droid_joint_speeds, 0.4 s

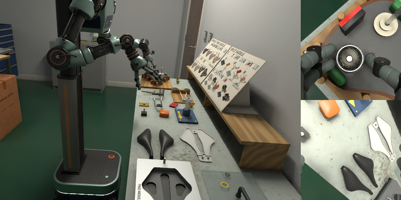R joints -28 26 143 7 -81 53, 379 -300 208, 55 -11 -83, 68 -51 52, 126, tips 0 -75 146, 12 74 147, -12 74 147. L joints -16 34 112 8 -77 148, 419 446 100, 33 34 -88, 70 -71 -1, 40, tips 0 29 146, 12 -28 147, -12 -30 147. Torso joints 858. Base. Camera 334 -1387 557, 5 93 -38, 100 -2 9

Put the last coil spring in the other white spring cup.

[0.00, 0.00, 0.00, 0.00, 0.00, 0.00, 0.00, 0.000, 0.000, 0.000, 0.000, 0.000, 0.000, 0.000, 0.000, 0.000, -0.01, 0.07, 0.07, 0.05, -0.06, 0.04, 0.62, 0.000, 0.007, 0.000, 0.000, -0.007, 0.000, 0.000, -0.004, 0.000, 0.000, 0.000, 0.000, 0.000]
